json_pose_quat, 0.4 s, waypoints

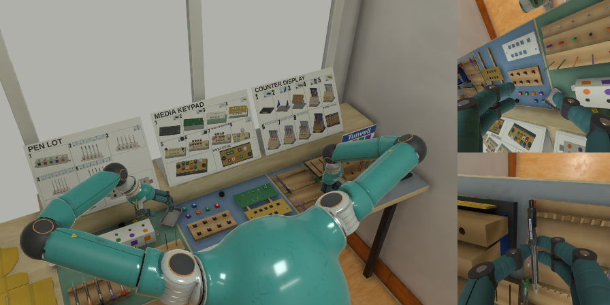R 361 -531 73, 6 -27 -96, -14 95 -28, 6, tips 0 -12 145, 12 12 146, -12 11 146. L 422 160 235, 1 -50 -86, 34 82 -47, 50, tips 0 34 145, 12 -33 147, -12 -32 146. Base. Camera -542 394 1259, 69 -35 -63, -45 -89 0
{"right": {"position": [0.361, -0.531, 0.073], "rotation": [0.020, -0.071, 0.988, -0.138], "gripper": 0.006, "thumb": [0.000, -0.012, 0.145], "index": [0.012, 0.012, 0.146], "middle": [-0.012, 0.011, 0.146]}, "left": {"position": [0.422, 0.160, 0.235], "rotation": [0.048, 0.163, 0.952, -0.256], "gripper": 0.050, "thumb": [0.000, 0.034, 0.145], "index": [0.012, -0.033, 0.147], "middle": [-0.012, -0.032, 0.146]}, "base": [0.000, 0.000, 0.000]}

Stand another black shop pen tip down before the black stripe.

{"right": {"position": [0.353, -0.572, 0.138], "rotation": [0.070, -0.328, 0.902, -0.272], "gripper": 0.000, "thumb": [0.000, -0.003, 0.142], "index": [0.012, 0.004, 0.144], "middle": [-0.012, 0.004, 0.143]}, "left": {"rotation": [0.052, 0.161, 0.952, -0.255], "gripper": 0.049, "index": [0.012, -0.032, 0.146], "middle": [-0.012, -0.033, 0.146]}}
